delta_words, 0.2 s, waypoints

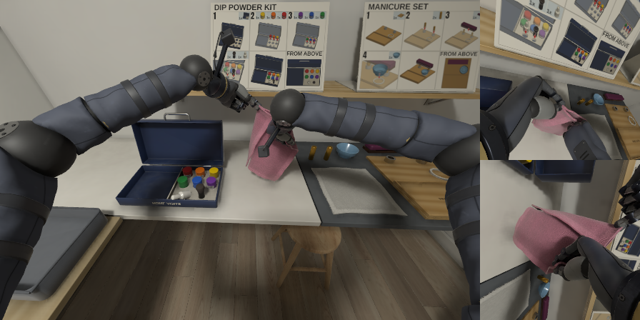R 163 281 484, 66 69 30, -54 16 82, 0, tips 13 38 125, 23 49 125, 7 51 127, -10 43 56, -22 42 51. L 57 177 534, 84 54 4, 15 -15 -98, 0, tips 8 -50 121, 17 -54 126, 6 -46 62, -10 -43 56, -22 -41 51. Base. Head -4 36. Camera 497, 0 59 81, 100 0 0

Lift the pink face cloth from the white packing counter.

R right 13 up 27 near 5 tipnear 2 cw 2 tipleft 10t509549470i494481489m496475483r500500500l500500500 L left 13 down 13 near 4 tipaway 1 cw 4 tipleft 3t513464476i510545469m500501500r500500500l500500500 B500500500
